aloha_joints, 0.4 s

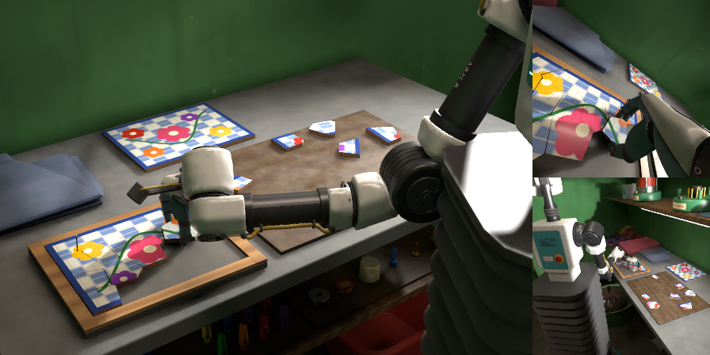R joints 21 -4 69 -50 -77 79, 517 -322 886, 5 -18 -98, 31 -93 18, 45, tips 15 16 124, 24 74 125, 7 77 125, -10 43 56, -22 42 51. Torso joints 454. Base. Camera 446 771 1599, -6 -87 -49, -100 8 -1
[0.363, -0.064, 1.198, -0.872, -1.349, 1.370, 0.46, 0.015, 0.016, 0.124, 0.024, 0.074, 0.125, 0.007, 0.077, 0.125, -0.010, 0.043, 0.056, -0.022, 0.042, 0.051, 0.454, 0.000, 0.000, 0.000]

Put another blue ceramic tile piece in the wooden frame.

[0.362, -0.064, 1.197, -0.872, -1.347, 1.372, 0.52, 0.015, 0.013, 0.125, 0.024, 0.078, 0.125, 0.007, 0.080, 0.126, -0.010, 0.043, 0.055, -0.021, 0.042, 0.051, 0.454, 0.000, 0.000, 0.000]
